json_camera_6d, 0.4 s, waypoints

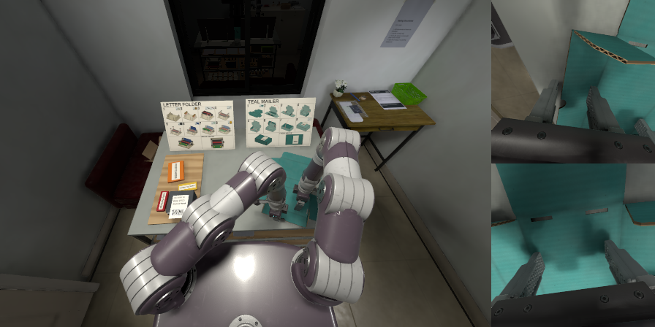R 274 189 918, 0 61 79, -29 76 -58, 91. L 156 245 860, 17 56 81, 34 -80 49, 44. Base. Camera 868, 0 -60 -80
{"right": {"position": [0.274, 0.189, 0.918], "rotation": [0.956, 0.235, -0.176, -0.293, 0.759, -0.581], "gripper": 0.091}, "left": {"position": [0.156, 0.245, 0.860], "rotation": [-0.927, -0.190, 0.323, 0.336, -0.803, 0.491], "gripper": 0.044}, "base": [0.000, 0.000, 0.000]}

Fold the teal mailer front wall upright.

{"right": {"position": [0.275, 0.198, 0.932], "rotation": [0.945, 0.261, -0.196, -0.327, 0.750, -0.575], "gripper": 0.091}, "left": {"position": [0.155, 0.254, 0.870], "rotation": [-0.927, -0.189, 0.324, 0.336, -0.804, 0.491], "gripper": 0.044}, "base": [0.000, 0.000, 0.000]}
